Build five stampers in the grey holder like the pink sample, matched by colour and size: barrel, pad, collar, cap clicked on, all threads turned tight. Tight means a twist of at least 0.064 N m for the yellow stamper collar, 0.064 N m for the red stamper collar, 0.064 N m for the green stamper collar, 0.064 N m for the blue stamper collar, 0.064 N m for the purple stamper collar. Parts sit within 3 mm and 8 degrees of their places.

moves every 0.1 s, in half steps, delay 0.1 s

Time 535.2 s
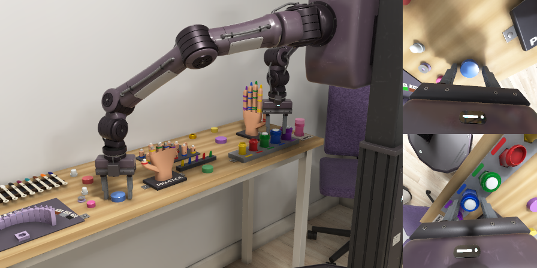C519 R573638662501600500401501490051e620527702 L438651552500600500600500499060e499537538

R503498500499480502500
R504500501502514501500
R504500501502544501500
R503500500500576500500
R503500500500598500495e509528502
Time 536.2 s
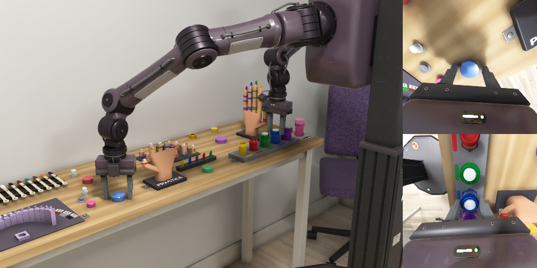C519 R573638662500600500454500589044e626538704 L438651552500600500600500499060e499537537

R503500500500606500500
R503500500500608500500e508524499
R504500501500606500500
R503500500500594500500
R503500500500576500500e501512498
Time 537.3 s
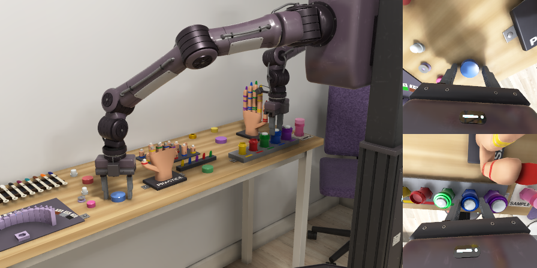C519 R573638662500600500565500576044e629545704 L438651552500600500600500499060e499537537

R503500500500500500500
R503500500500480500500
R503498500500454500500
R503498500500426500500
R503500500500404500500e489478501
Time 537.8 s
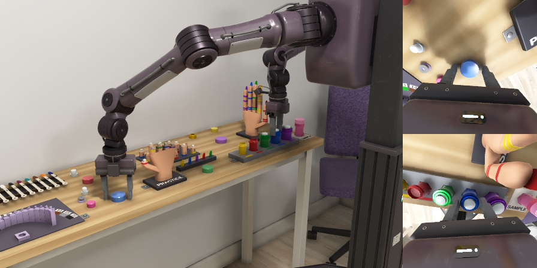C519 R573638662500600500536500593051e629543704 L438651552500600500600500499060e499537537

R501500498500396500500
R501498498500394500500
R503498500500394500500e487474499
R503498500499394502500
R503498500499394502500e484468497
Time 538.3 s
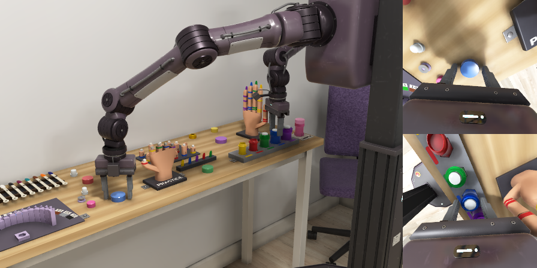C519 R573638662500600500441500580051e626536704 L438651552500600500600500499060e499537538

R503500500500394500500
R503500500500394500500
R503498500500398500500
R503498500500408500500e483472493
R503498503500424500489
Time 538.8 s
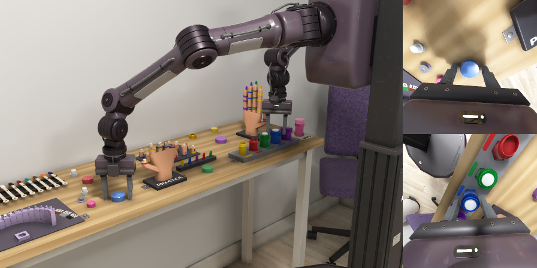C519 R573638662500600500400500505051e621529702 L438651552500600500600500499060e499537537

R503500500500450500500
hold
R503498500502514501500
R504498501502544501500
R504500501500574500500
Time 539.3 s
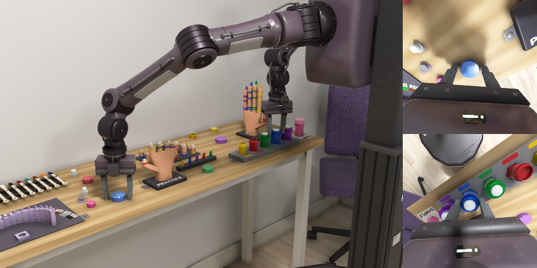C519 R573638662500600500401500484044e621528702 L438651552500600500600500499060e499537538

R504500501500596500500e513526506
R503500500500606500495
R503500500500608500500e509526502
R503500500500608500500
R503500500500608500500
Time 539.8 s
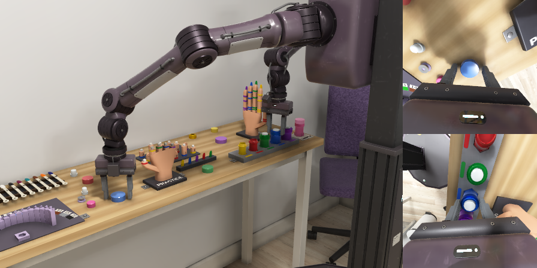C519 R573638662500600500429500570044e625536704 L438651552500600500600500499060e499538537

R503500500500608500500
R503500500500606500500e508524499
R504500501500606500500
R504500501500604500500
R504500501500594500500e503518497
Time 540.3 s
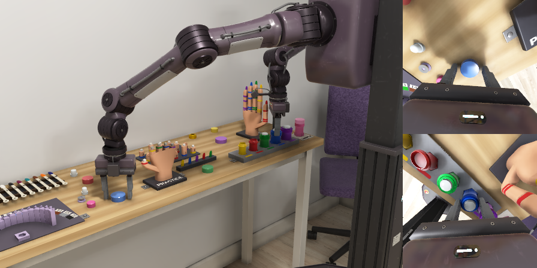C519 R573638662500600500532500595044e629544704 L438651552500600500600500499060e499537538

R504500501501576498500
R504500501501544498500
hold
hold
R503500503500502500510
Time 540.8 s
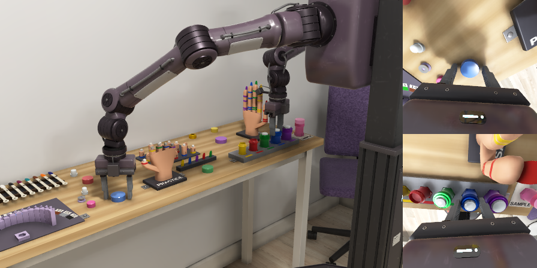C519 R573638662500600500564500577044e630545704 L438651552500600500600500499060e499537537

R503500503500500500507
R504500501503480500500
R503500500503454500500
R500498500500424500500
R500498500500404500500e484474500
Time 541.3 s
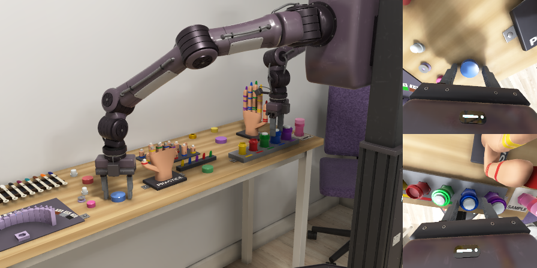C519 R574638662500600500545500589051e629544704 L438651552500600500600500499060e499538537

R501498498500396500500
R501498498500394500500
R503498500500394500500e486476498
R504498501500394500500
R503498500500394500500e486472498
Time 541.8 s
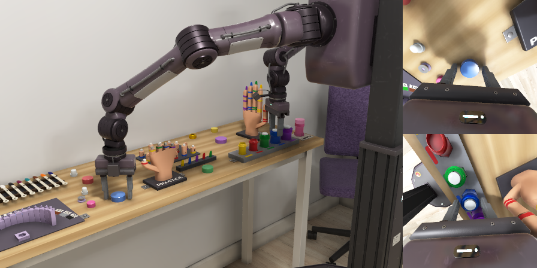C519 R573638663500600500449500586051e626537704 L438651552500600500600500499060e499538537

R503498500500396500500
R503498500500396500500e481468494
R503500500499396502500
R500500500499408502500
R503498500500424500488
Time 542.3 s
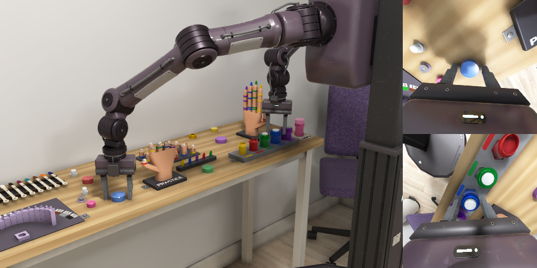C519 R574638663500600500400500505051e622529703 L438651552500600500600500499060e499537538

R503498500500450500500
R503498500500480500500
R503500500500514500500e496500499
R503500500502546501500
R503500500502576501500
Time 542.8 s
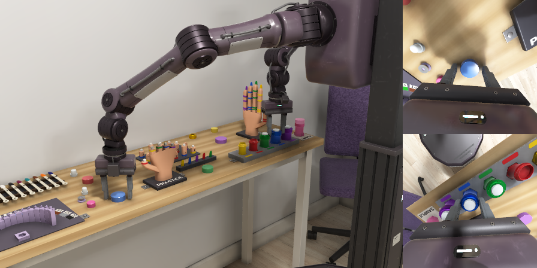C519 R573638662500600500401500484044e621528702 L438651552500600500600500499060e499537538

R503500500500596500500
R502500501500606500500e512526505
R502500501500608500500
R503500500500606500500
R503500500502606501500e510528501
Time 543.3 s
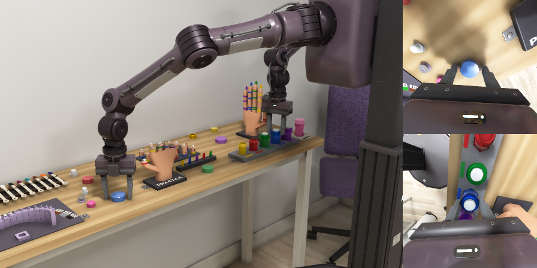C519 R573638662500600500429500571044e626536704 L438651552500600500600500499060e499537538

R502500501502608501500
R502500501500608500500
R502500501500608500500e508524499
R502500501502606501500
R503500503502594501500
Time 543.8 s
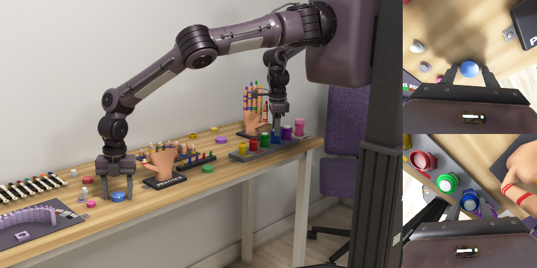C519 R573638662500600500533500594044e629543704 L438651552500600500600500499060e499537538

R504500501500576500500
R504500501500544500500e497504497
hold
hold
hold
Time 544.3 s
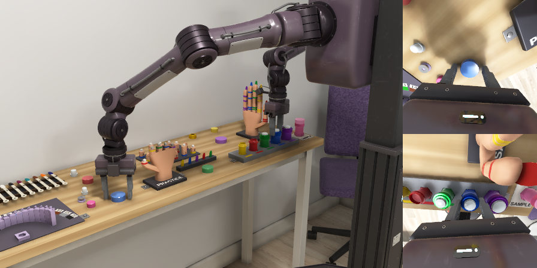C519 R573638662500600500565501576043e630545704 L438651552500600500600500499060e499537538

R504498501501502498510
R504498501501500498508
R503498503503478500500
R502500501502452501500
R502500501500424500500
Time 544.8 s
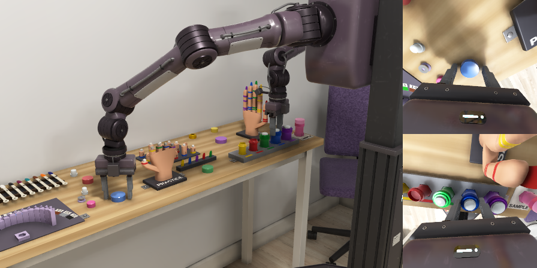C519 R573638663499600500551500586052e630545704 L438651552500600500600500499060e499537538

R503498500500402500500e483476498
R503498497500392500500
R503498497500390500500
R503498500500390500500e481470497
R503498500502394501500
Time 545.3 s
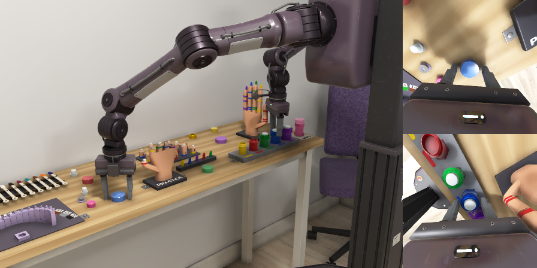C519 R573638663500600500446500584051e626537704 L438651552500600500600500499060e499537538

R501498498500406500500
R503500500500420500488
R503500500500448500500
R504498498500478500500
R503498500499512502500
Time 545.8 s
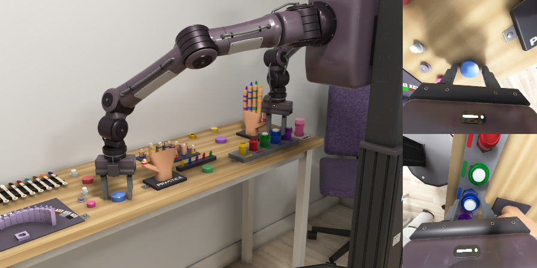C519 R573638662500600500413500549044e624534703 L438651552500600500600500499060e499537538

R503500500500536500500
R503500500500552500500e498508499
R503498500500556500495
R503498500500538500500
hold
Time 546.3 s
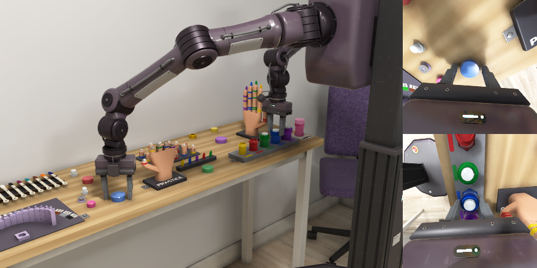C519 R573638662500600500438500578044e625536704 L438651552500600500600500499060e499538537

hold
R503500500500518500500
R503500500500536500500
R503500500502546501500
R503500500502550501500
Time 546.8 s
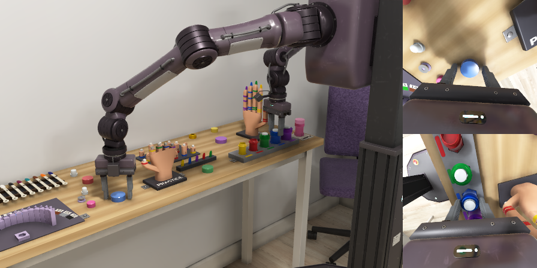C519 R573638662500600500461500592044e626538704 L438651552500600500600500499060e499538537

R503500500500540500500
R503498500500486500500
hold
hold
hold
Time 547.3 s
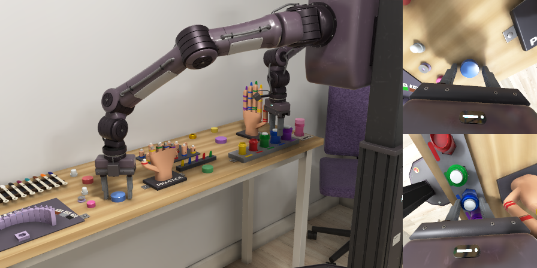C519 R573638662500600500461500592043e627539704 L438651552500600500600500499060e499538537

hold
R503500500500518500500
R503500500500536500500
R503500500500546500500
R503500500500552500500e503510500
R503500500500554500500
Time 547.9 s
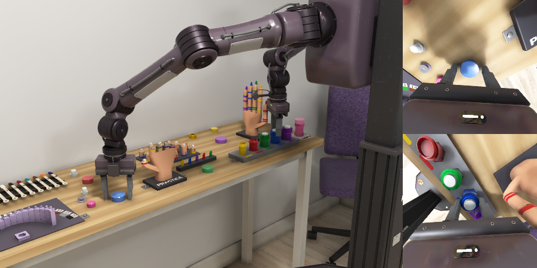C519 R573639662500600500492500600044e627541704 L438651552500600500600500499060e499538537

R503498500500498500500
hold
hold
hold
hold
R503500500500528500500
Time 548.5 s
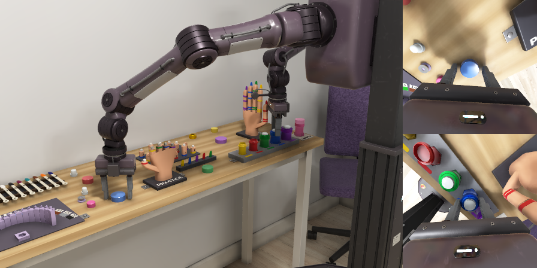C519 R573639662500600500494500600044e628541704 L438651552500600500600500499060e499538537

R503500500500558500500
R503498500500568500500
R503498500500564500510 L503496500500500500472
R502500501502540501509e498504499
R502500501
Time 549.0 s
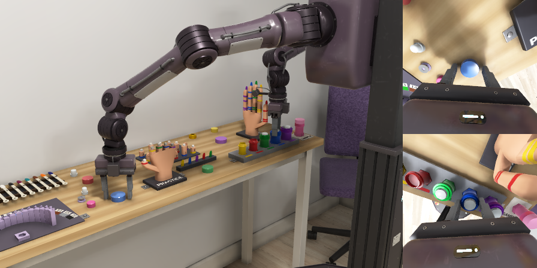C519 R573638662500600500541500591044e629545704 L438651552500600500600500499060e499538537

hold
hold
hold
R504496498 L503494500
R504480498500496500500e493480502 L504474498
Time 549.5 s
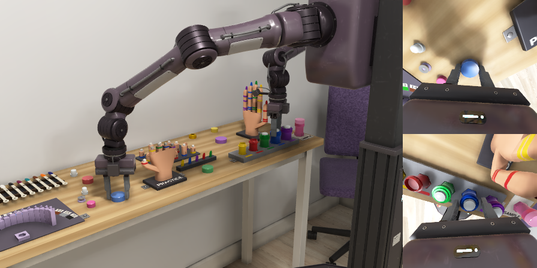C519 R574638662500600500541499591052e629545704 L438650552500600500600500499042e499537537

R505464504500488500500e493454508 L504450498
R520462523500468500500e518452516 L503418500
R538470544500446500500e545460521 L504394501
R549480559500424500500e561466522 L508390507
R553486567500410500500e566464518 L511398515
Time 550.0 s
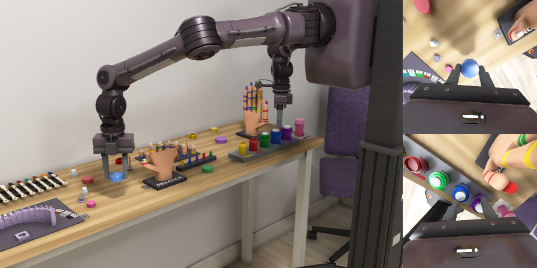C519 R582630673500600501494499600052e637533708 L438625553500600500600500499042e503529527

R547490571498404499500 L512416532
R536492574500402500500 L516438549
R515492580500410500500 L524460569
R493492584500426500500 L531476586
R464496583500454500500 L539488601
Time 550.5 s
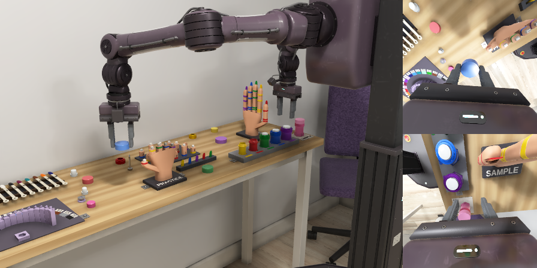C519 R586628692500600500427500569052e650526710 L443613568500600500600500499042e503526528

R441500579 L547498610
R435502571502496501500 L560504608
R441504558 L573506599
R459508538 L589506586e492494527
R477510523 L600508574
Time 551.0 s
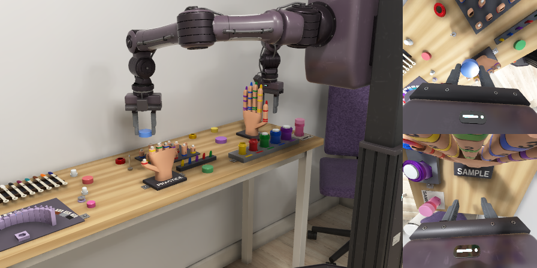C519 R570630711500600500422500562052e638527708 L463615598500600500600500499042e499526536

R492506509 L606510567
L610514562
L610514562
L610512562e486502549
L609514561e487502563
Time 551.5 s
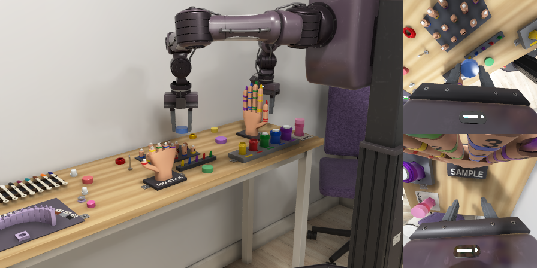C519 R569630711499600500422500562052e636528708 L493619616500600500600500499042e497527544

L609514561e486504570
L609514561e490508581
L609512561e493508593
L609514561e501506602
L610514559e510500610
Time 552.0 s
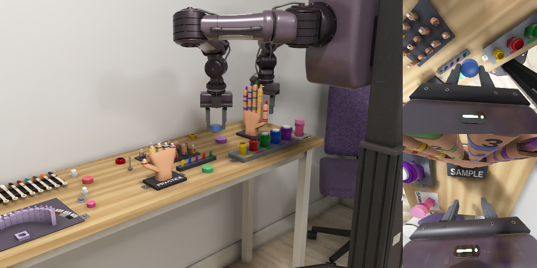C519 R569631711499600500422499562052e636528708 L520623631500600500600500499042e495528568

L609512561e520502613
L608512562
L609514561
L610514559e554504614
L606514558e564496609
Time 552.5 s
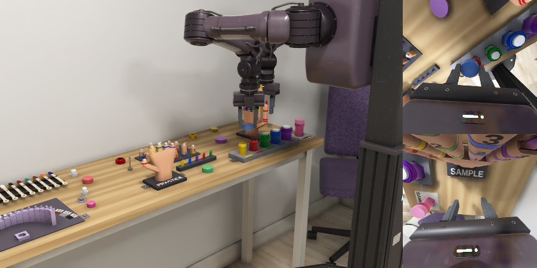C519 R569630712499600500422499562052e636528708 L553627650500600499600500499042e505530599

L600512556e566508592
L588510548
L571508538
L550506525
L532502515
